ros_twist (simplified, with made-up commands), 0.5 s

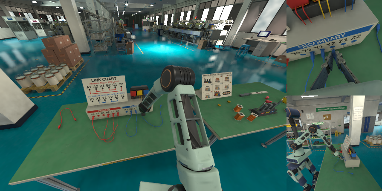R 626 223 67, 55 17 -82, 28 -96 -1, 12. Base. Camera 6 143 751, 79 7 -61, 9 -100 0

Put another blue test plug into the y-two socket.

twist: {linear: {x: 0.038, y: 0.011, z: -0.002}, angular: {x: 0.00, y: 0.00, z: 0.00}}
gripper: {position: 0.000}
cmd_vel: {linear: {x: 0.000, y: 0.000}, angular: {z: 0.000}}
